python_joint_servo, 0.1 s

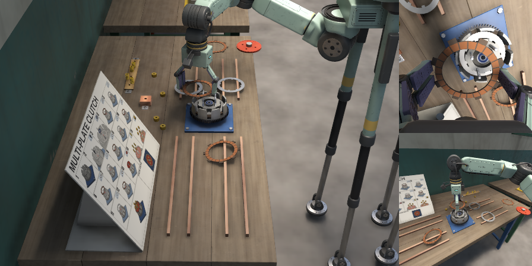R joints 27 110 -81 93 -70 97 2, 698 200 119, 0 0 -100, -93 38 0, 102. Torso joints 583. Base. Camera 654 1678 1052, 2 -80 -60, -100 -2 -1
arm.servo_j([0.469, 1.916, -1.420, 1.630, -1.214, 1.692, 0.028])
arm.gripper.move(0.102)
torso.move(0.583)
base.move(0.000, 0.000, 0.000)

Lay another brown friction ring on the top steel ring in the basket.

arm.servo_j([0.468, 1.914, -1.422, 1.626, -1.213, 1.693, 0.024])
arm.gripper.move(0.093)
base.move(-0.031, 0.006, -0.002)
